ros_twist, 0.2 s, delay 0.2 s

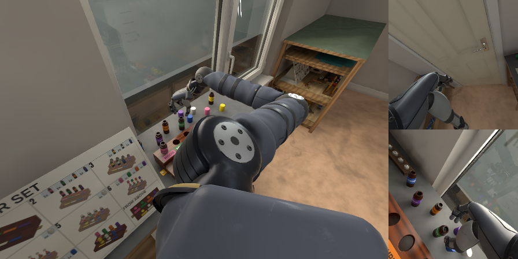R 264 -654 112, 0 0 -100, 98 -18 0, 40, tips 15 19 124, 24 74 125, 6 74 125, -10 41 65, -21 39 60. L 440 320 475, 0 0 -100, -100 0 0, 96, tips 15 12 123, 21 -106 124, 4 -106 125, -13 -107 122, -28 -104 102. Base. Head -77 46. Camera 68 -79 623, 16 -68 -72, -97 -22 0

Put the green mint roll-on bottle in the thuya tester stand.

right_twist: {linear: {x: 0.000, y: 0.000, z: 0.000}, angular: {x: 0.00, y: 0.00, z: 0.00}}
right_gripper: {position: 0.040}
right_thumb: {thumb_x: 0.000, thumb_y: 0.000, thumb_z: 0.000}
right_index: {index_x: 0.000, index_y: 0.000, index_z: 0.000}
right_middle: {middle_x: 0.000, middle_y: 0.000, middle_z: 0.000}
right_ring: {ring_x: 0.000, ring_y: 0.000, ring_z: 0.000}
right_little: {little_x: 0.000, little_y: 0.000, little_z: 0.000}
left_twist: {linear: {x: 0.000, y: 0.000, z: 0.000}, angular: {x: 0.00, y: 0.00, z: 0.00}}
left_gripper: {position: 0.096}
left_thumb: {thumb_x: 0.000, thumb_y: 0.000, thumb_z: 0.000}
left_index: {index_x: 0.000, index_y: 0.000, index_z: 0.000}
left_middle: {middle_x: 0.000, middle_y: 0.000, middle_z: 0.000}
left_ring: {ring_x: 0.000, ring_y: 0.000, ring_z: 0.000}
left_little: {little_x: 0.000, little_y: 0.000, little_z: 0.000}
cmd_vel: {linear: {x: 0.000, y: 0.000}, angular: {z: 0.00}}
head: {pan: 0.00, tilt: 0.00}
